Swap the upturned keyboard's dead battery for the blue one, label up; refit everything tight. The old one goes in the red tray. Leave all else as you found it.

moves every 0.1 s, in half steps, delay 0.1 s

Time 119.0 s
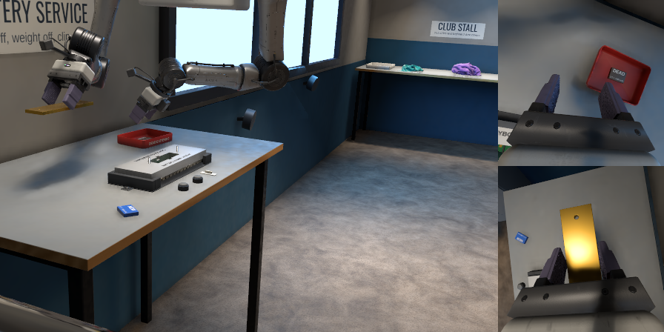C516 R384565580475576441408500539054e378554683 L419588663443580518527498596066e520549686

L515500367499478494500e482520445
L516500365498478496500e479518443
L515500367498478496500e478518440
L515500367498478496500e476516436
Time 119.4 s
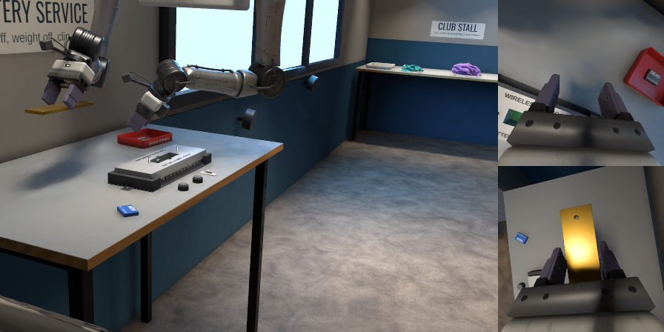C516 R384565580475576441408500539054e378554683 L422588634444583508511497599066e517554674

L515502367498478496500e478514434
L515500367498478499500e476510433
L515500367498476499500e476508430
L515500367498476499500e475504428
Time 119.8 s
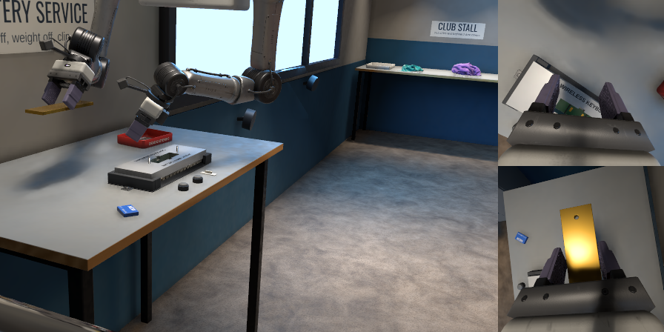C516 R384565580475576441408500539054e378554683 L426588605445584499494498600066e512557660

L516500368498478499500e476500426
L516498365497478500500e476496423
L516498365497478500500e477494422
L518500367497478500500e476490420
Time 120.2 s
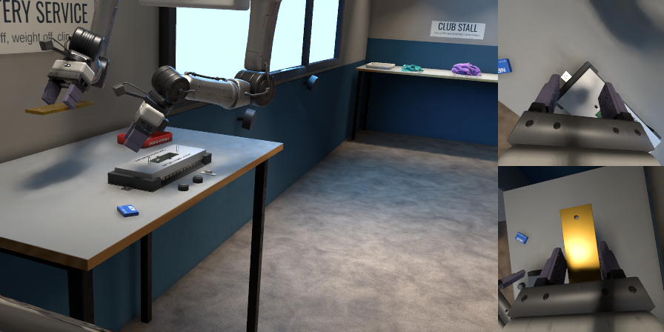C516 R384565580475576441408500539054e378554683 L429588576447584489477499597066e506557643

L516500368498478503500e476484420
L515502370498478503500e477478419
L513504376496478502500e477476422
L513518396496482502500
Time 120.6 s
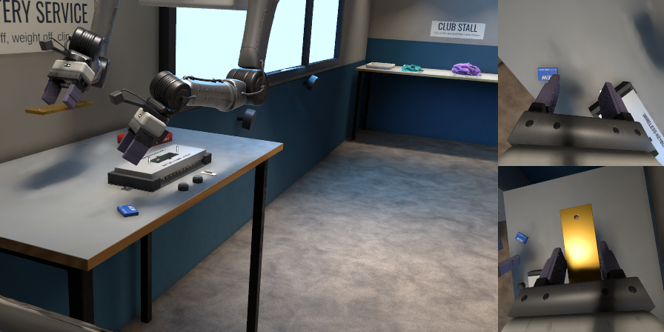C516 R384565580475576441408500539054e378554683 L433588547448583479462499592066e501553625

L509540426499488502500
L506548459500492500500
L501542486
L498530499
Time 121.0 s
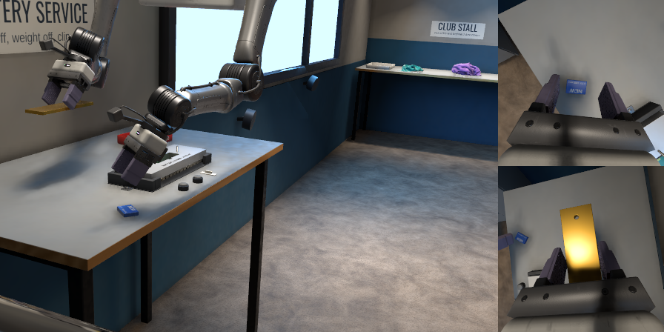C516 R384565580475576441408500539054e378554683 L435595529450582473452499588066e497549613

hold
hold
hold
hold
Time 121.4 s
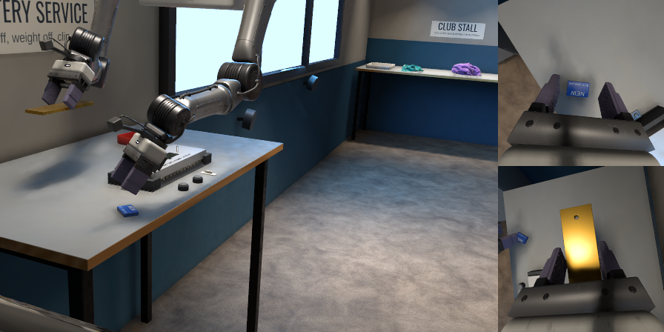C516 R384565580475576441408500539054e378554683 L435599529450582473452500588066e496549613

hold
hold
L500518500500498500500
L500534500
L500544500500496500500
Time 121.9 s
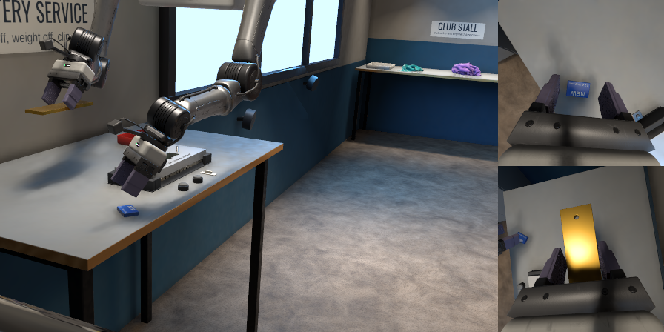C516 R384565580475576441408500539054e378554683 L435602529450582472451500587066e496549613

L500546500
L502538501
L500526500
L498514499
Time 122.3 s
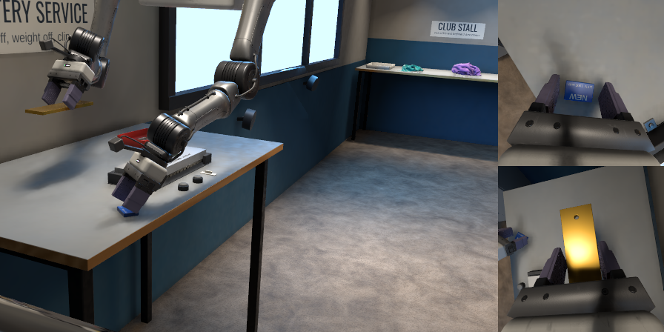C516 R384565580475576441408500539054e378554683 L435610530451582472450500587066e494548612

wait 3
L500500500500500500460
L500500500500500500460
L500498500500500500460
hold
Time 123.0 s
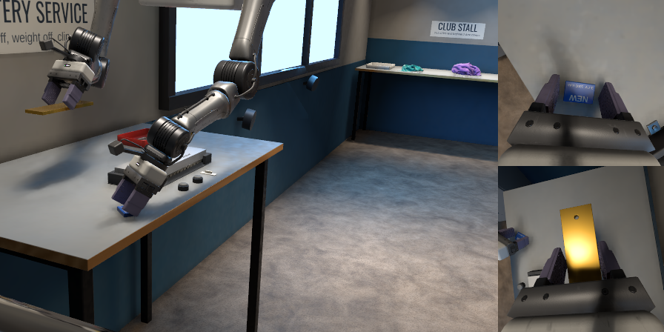C516 R384565580475576441408500539054e378554683 L435612530451582472450500587066e494547611

L500500497500500500460
L500500497500500500460
L500500500500500500490
L500500500500500500490
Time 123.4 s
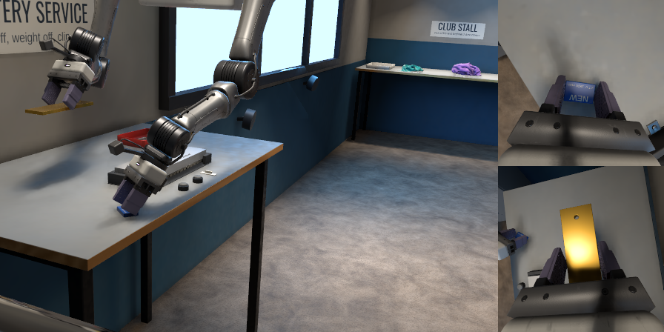C516 R384565580475576441408500539054e378554683 L435611530451582472450500587049e494547611

L500492500499500502490
L498476499
L498454499e513506510
L498434499e514506511
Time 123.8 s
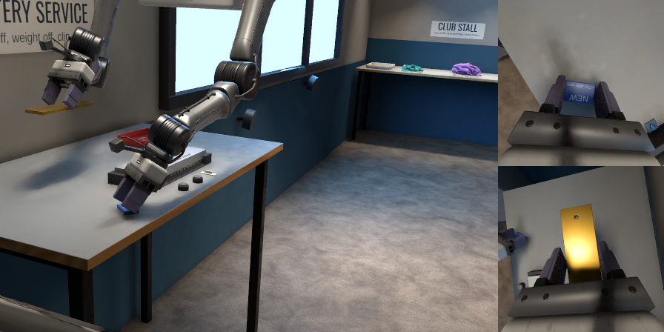C516 R384565580475576441408500539054e378554683 L435609530450582471450500587049e494548612

L502426514501504498500e516510518
L503428538501512496500e522516530
L506446571501522493500e532522543
L510474601502532491500e543524556
